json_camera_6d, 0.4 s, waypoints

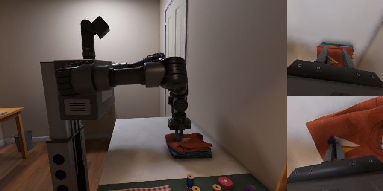R 191 243 868, 1 97 24, 100 -3 7, 10. L 210 125 985, 3 99 10, 100 -3 -1, 44. Base. Camera 468, -2 -98 -18
{"right": {"position": [0.191, 0.243, 0.868], "rotation": [-0.074, -0.239, 0.968, 0.997, -0.030, 0.069], "gripper": 0.010}, "left": {"position": [0.210, 0.125, 0.985], "rotation": [0.012, -0.103, 0.995, 0.999, -0.029, -0.015], "gripper": 0.044}, "base": [0.000, 0.000, 0.000]}

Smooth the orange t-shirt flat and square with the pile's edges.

{"right": {"position": [0.191, 0.250, 0.869], "rotation": [-0.074, -0.239, 0.968, 0.997, -0.030, 0.069], "gripper": 0.010}, "left": {"position": [0.210, 0.125, 0.985], "rotation": [0.012, -0.103, 0.995, 0.999, -0.029, -0.015], "gripper": 0.044}, "base": [0.000, 0.000, 0.000]}
